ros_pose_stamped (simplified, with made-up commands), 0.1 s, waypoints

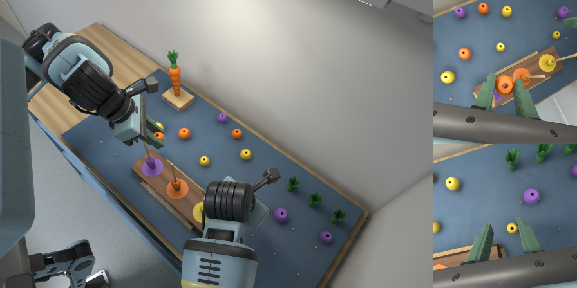R 662 -158 117, 45 16 -88, 32 -95 0, 40. L 520 62 202, 44 -15 -89, -32 -95 0, 29. Base. Camera 449 -342 774, 27 47 -84, 88 -47 3
right_pose: {position: {x: 0.6615, y: -0.1576, z: 0.1171}, orientation: {x: -0.956, y: -0.159, z: -0.242, w: 0.042}}
right_gripper: {position: 0.0396}
left_pose: {position: {x: 0.5200, y: 0.0620, z: 0.2015}, orientation: {x: 0.958, y: -0.159, z: 0.236, w: 0.041}}
left_gripper: {position: 0.0292}
base: {forward: 0.0000, left: 0.0000, turn_left: 0.000}

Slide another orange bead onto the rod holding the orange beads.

right_pose: {position: {x: 0.6602, y: -0.1643, z: 0.0851}, orientation: {x: -0.956, y: -0.171, z: -0.235, w: 0.046}}
left_pose: {position: {x: 0.5169, y: 0.0333, z: 0.2135}, orientation: {x: 0.958, y: -0.159, z: 0.236, w: 0.044}}
left_gripper: {position: 0.0271}
base: {forward: 0.0003, left: 0.0005, turn_left: 0.000}
